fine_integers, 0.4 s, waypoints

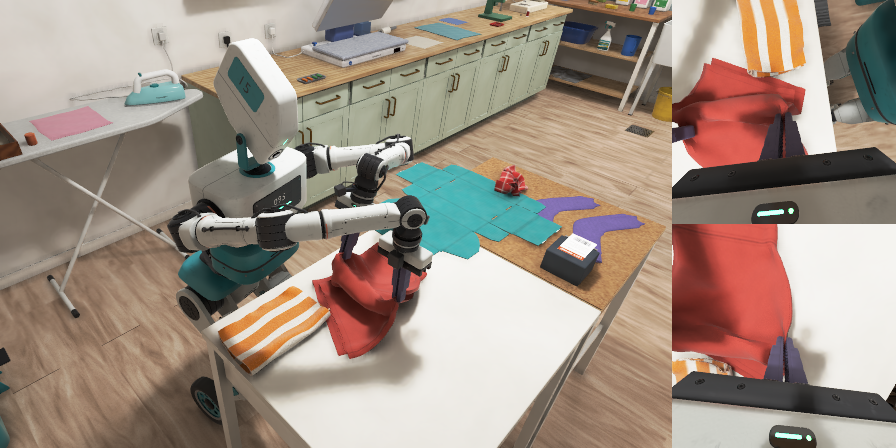R 558 -15 248, 1 0 -100, 99 -15 1, 4. L 362 27 263, -6 -30 -95, -98 19 0, 6. Base. Camera 903 -832 1099, -45 67 -59, 82 58 3
55802,-1462,24797,23796,20405,130,411,36211,2666,26269,18360,-22281,2888,559,0,0,0

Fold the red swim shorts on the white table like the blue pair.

55691,-529,28582,24284,19443,318,534,35861,4484,29118,18643,-22585,2363,439,3,-15,-4
